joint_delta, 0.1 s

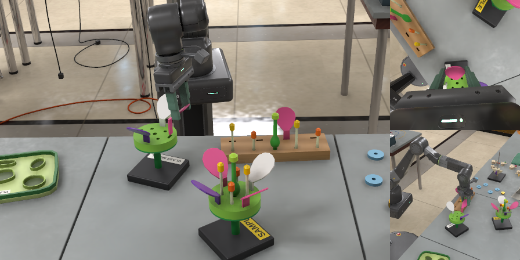R joints 2 46 53 6 78 -63, 691 -69 207, 5 10 -99, 86 -50 0, 47. Torso joints 481. Camera 1963 -106 878, -87 5 -50, 9 99 -6

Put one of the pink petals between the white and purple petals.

R501501506500492498498
